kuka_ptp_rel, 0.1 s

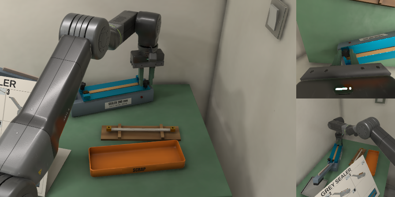R joints -6 76 21 0 83 -32, 821 19 87, 0 0 -100, -61 79 0, 24. Torso joints 470. Base. Camera -238 -389 780, 78 29 -56, 38 -92 5

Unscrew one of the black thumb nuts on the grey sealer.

PTP_REL {A1 0.01, A2 0.02, A3 -0.06, A4 0.00, A5 0.05, A6 -11.81}
GRIP(0.2)
